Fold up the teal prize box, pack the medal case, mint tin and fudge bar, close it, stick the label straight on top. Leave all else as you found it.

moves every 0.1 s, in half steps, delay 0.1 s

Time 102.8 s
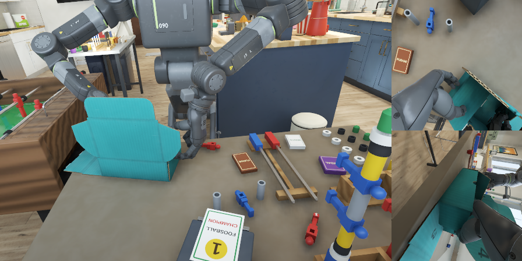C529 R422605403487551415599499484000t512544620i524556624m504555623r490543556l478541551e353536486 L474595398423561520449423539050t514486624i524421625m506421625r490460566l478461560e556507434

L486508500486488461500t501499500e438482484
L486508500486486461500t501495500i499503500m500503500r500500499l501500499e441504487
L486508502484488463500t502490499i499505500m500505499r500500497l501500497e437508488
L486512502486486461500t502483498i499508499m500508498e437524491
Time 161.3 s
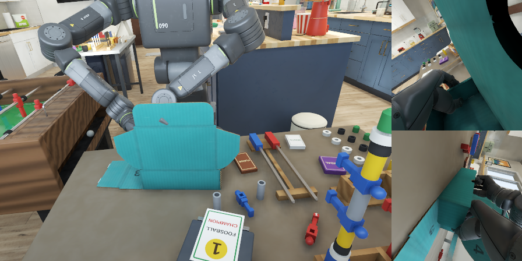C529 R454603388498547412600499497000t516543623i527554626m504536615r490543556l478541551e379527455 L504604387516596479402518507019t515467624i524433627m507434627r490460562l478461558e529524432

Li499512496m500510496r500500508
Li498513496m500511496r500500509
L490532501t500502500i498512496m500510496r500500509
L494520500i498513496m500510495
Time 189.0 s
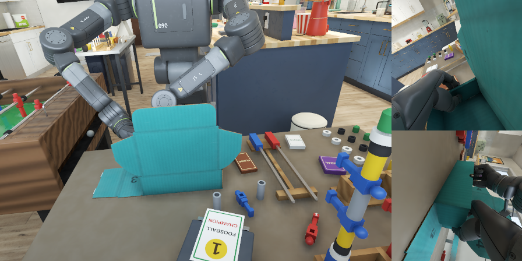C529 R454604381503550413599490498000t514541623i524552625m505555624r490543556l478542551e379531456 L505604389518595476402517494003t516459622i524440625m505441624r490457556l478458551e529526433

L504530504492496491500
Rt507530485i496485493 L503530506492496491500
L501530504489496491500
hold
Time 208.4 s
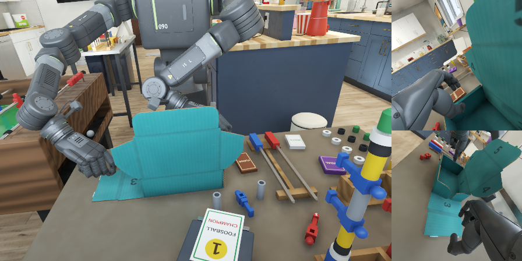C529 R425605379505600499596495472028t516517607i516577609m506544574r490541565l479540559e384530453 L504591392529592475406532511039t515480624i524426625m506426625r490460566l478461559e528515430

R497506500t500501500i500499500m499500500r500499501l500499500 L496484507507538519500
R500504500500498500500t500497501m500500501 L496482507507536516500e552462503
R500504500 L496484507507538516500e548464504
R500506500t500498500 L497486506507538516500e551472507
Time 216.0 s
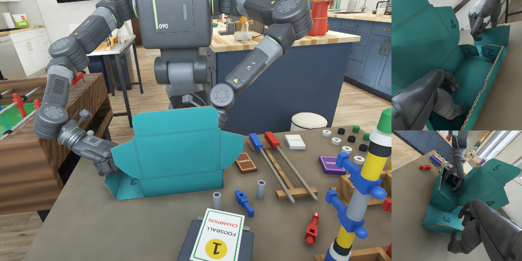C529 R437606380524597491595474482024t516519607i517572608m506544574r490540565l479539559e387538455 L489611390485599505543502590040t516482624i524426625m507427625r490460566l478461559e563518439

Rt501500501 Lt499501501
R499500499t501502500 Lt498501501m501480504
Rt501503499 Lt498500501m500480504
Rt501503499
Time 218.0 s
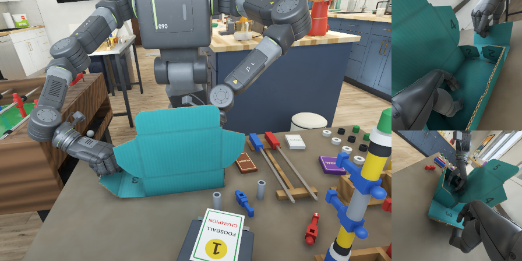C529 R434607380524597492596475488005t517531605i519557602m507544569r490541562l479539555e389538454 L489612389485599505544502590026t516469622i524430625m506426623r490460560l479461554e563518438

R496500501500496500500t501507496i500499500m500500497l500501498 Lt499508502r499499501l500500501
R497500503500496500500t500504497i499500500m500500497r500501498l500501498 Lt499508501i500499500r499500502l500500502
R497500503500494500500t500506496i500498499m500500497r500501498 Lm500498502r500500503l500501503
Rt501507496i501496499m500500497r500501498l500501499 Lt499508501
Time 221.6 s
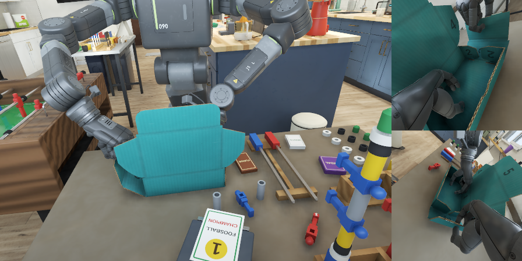C529 R441596382495600495599504490000t517533608i520552604m507545563r490543556l478542550e387522449 L489611389485599506544501590035t515476624i523426625m506427624r490460565l479461559e563517438

Rt501498499i499508503m500499504r500498506l501498505
Rm500499509r500499504l500498504
Rt500501499i499503501m500500506r500500503l501499506
Ri499502501m500500506r500501504
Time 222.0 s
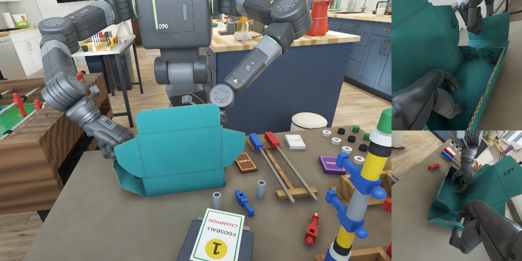C529 R441596382495600495599505490007t518530607i518561607m507543568r490541561l478540554e387522449 L489611389486599506544501590035t515477624i523426625m506427624r490460565l479461559e563517438

Rl501500504
Rt500501500r500500502l500500502
Rt500499500i500502500r500499502
R506488500t500498500
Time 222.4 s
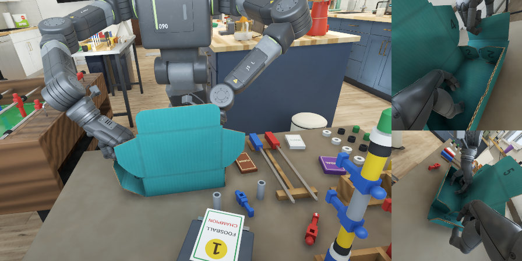C529 R441596382495600495599504491007t517531606i518563608m507543574r490542564l479539559e387522449 L489611389486599506544501590035t515477624i523426625m506427624r490460565l479461559e563517438

R511474500r499499502
R517462500t500496500i500503500
R516460502t500499500i500502500r500500501
R504458502504504499500t499494500i499507500
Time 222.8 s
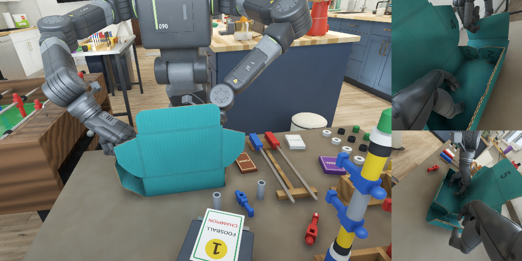C529 R442592382495600495599505491011t517528607i518565608m507543574r490540566l478539559e387520448 L489611389486599506544501590035t515477624i523426625m506427624r490460565l479461559e563517438

R484458498509508495500t499492502i499508500
R472458496513512493500t499493501
R468460498513514493500t499497500
R469460496513514493500t500499499
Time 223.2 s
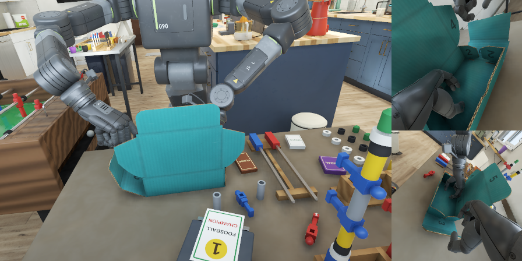C529 R441584382497600500599503486023t517520608i517573608m507543574r490540566l478539559e385517449 L489611389485599506544501590035t515477624i523426625m506427624r490460565l479461559e563517438

R469460496513514493500t500500499e487478504
R477470497510510496500
hold
hold
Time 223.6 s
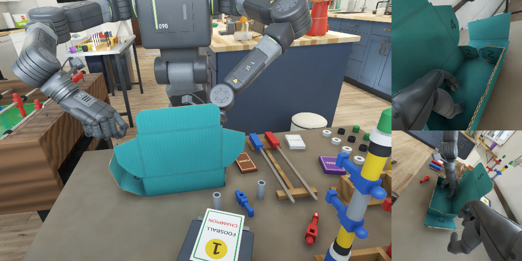C529 R435577381502600508597500478025t516519607i517574608m507543574r490540566l478539559e383513449 L489611389486599506544501590035t515477624i523426625m506427624r490460565l479461559e563517438

hold
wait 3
R503498503
hold
hold
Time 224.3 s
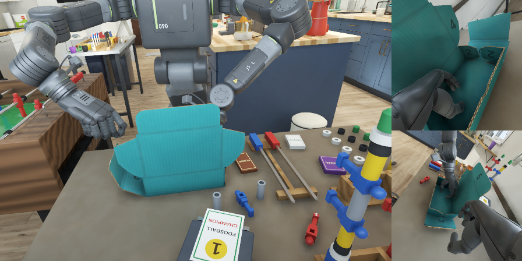C529 R435577381502600509597500477024t516519607i517574608m507543574r490540566l478539559e383513449 L489611389486599506544501590035t515477624i523426625m506427624r490460565l479461559e562517438

hold
Ri500501501m500500501
Rt501497506i500506508m499500508
Rt503488515i502517516m498510530
Rt499477516i502526514m499537546
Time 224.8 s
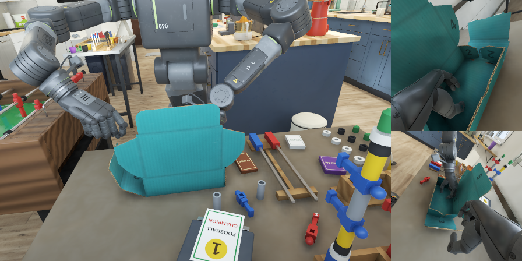C529 R436577381502600509597500478028t517517610i516579614m506543579r490540566l478539559e383513449 L489611389486599506544501590035t515477624i523426625m506427624r490460565l479461559e562517438

Rt499474510i505522507m500559540
Ri506512501m502545521
Rt499492499i505504499m501526502
Rt499496499m501511499
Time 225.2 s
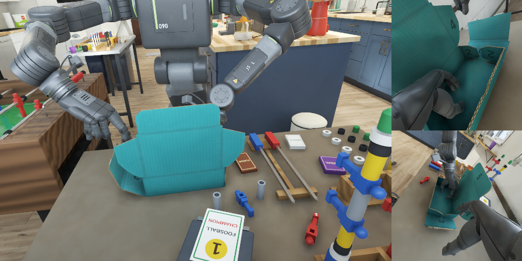C529 R436577381502600509597500477096t517490624i522605624m506598627r490540566l478539559e383513449 L489611389486599506544501590035t515477624i523426625m506427624r490460565l479461559e562517438

hold
Ri500503499
hold
R499500501500502500500t500503501i500499500m500497500
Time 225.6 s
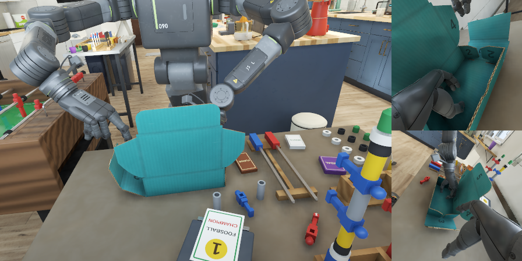C529 R436577381502600509597500477096t515487623i524603625m507606625r490540566l478539559e383513449 L489611389486599506544501590035t515477624i523426625m506427624r490460565l479461559e562517438

R492500500504514496500t500508501i500493500m500492500
R482500498510528493500t500511501i500490500m500488500
R475500496513538490500t499512500i500492499m500488500
R475502496514540489500t499512500i500491499m500488500
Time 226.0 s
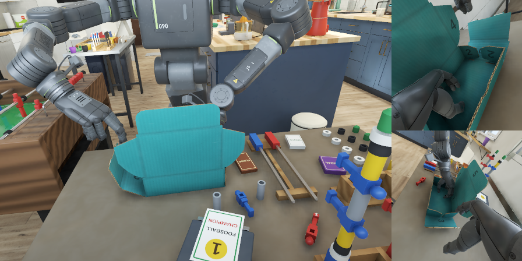C529 R434577381506599512594499466082t516497624i523594626m506596625r490540566l478539559e381513450 L489611389486599506544501590035t515477624i523426625m506427624r490460565l479461559e562517438

R476502498514540489500t500513500i500489500m500488500
R476502498514540492500t500504500i500499500m500496500
R477504499514540492500t501511500i500496500m500496499r500500499
R482510501513540490500t500502500m500498500r500499500e474496513
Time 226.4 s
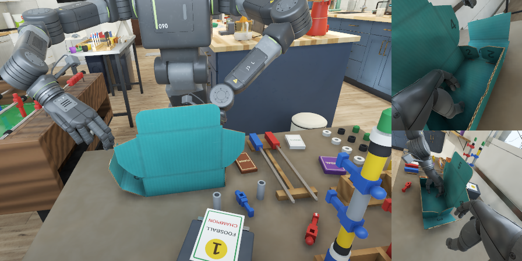C529 R429578381516597519582498442062t515509624i523586625m506585625r490540566l478539559e375514453 L489611389486599506544501590035t515477624i523426625m506427624r490460565l479461559e563517438

R486516502513540490500t500504500i500495500m500495500
R489522505513540490500i500499500m500499500
R494528508513538490500t500515498i500493500m500494499r500501498l500500499
R495536510513538490500t500501500i500498500m500498500r500501500l500500501
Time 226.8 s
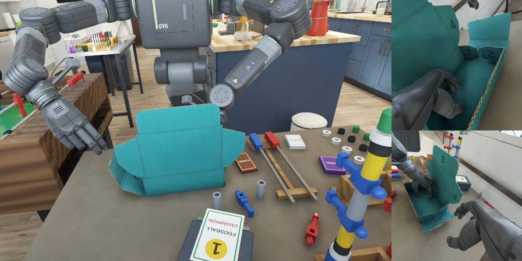C529 R427581381528594522563499422053t515514624i523582625m506581625r490540566l478539559e370514457 L489611389486599506544501590035t515477624i523426625m506427624r490460565l479461559e563517438

R498536510514538492500t500506500i500495500m500495500r500500499l501500500
R498538513514540492500t500493501i500501500m500501501r500500501l501500501
R500540514514540489500
R501544513513538490500t500495500
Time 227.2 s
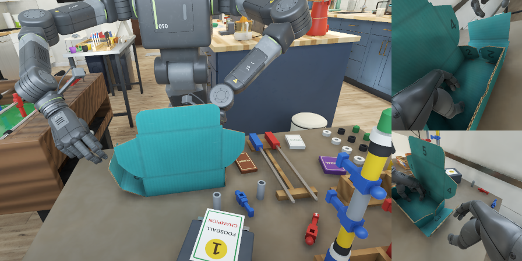C529 R427588383539589521541504409045t515517624i523578625m506578625r490540566l479539559e367516459 L489611389486599506544501590035t515477624i523426625m506427624r490460565l479461559e563517438

R510556510510530493500m500501500e507510496
R522570509507520496500e520522489
R539574510503510497500
R551566507501504499500
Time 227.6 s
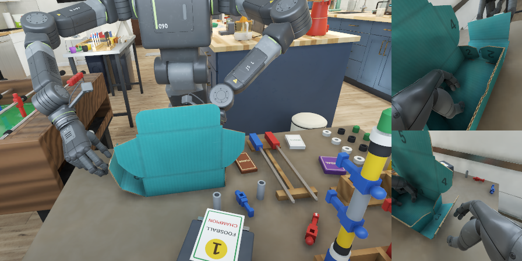C529 R429600385547586519524508403050t515514624i523579625m506579625r490540566l479539560e368518460 L489611389486599506544501590035t515477624i523426625m506427624r490460565l479461559e563517438

R552536506504504496500
R549506506512504492500
R542482504520508486500
R535474502527510482500i501500500
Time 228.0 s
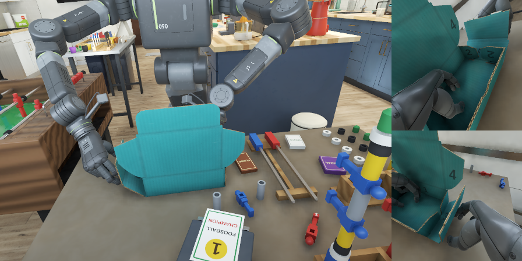C529 R439606386551583522522513403050t515514624i523579625m506579625r490540566l479539560e373524457 L489611389486599506544501590035t515477624i523426625m506427624r490460565l479461559e563517438

R527476502532514481500
R520480501533516483500
R518482499534516484500
R516484499534516484500e522498488
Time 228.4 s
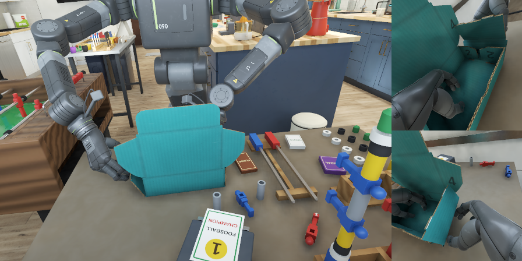C529 R444601387563570533515531406050t515514624i524579625m506579625r490540566l479539560e376524455 L489611389486599506544501590035t515477624i523426625m506427624r490460565l479461559e563517438

R516486499536518485500e522502488
R514488498537520487500e520508492
R513490499537520490500
R511490497536520491500
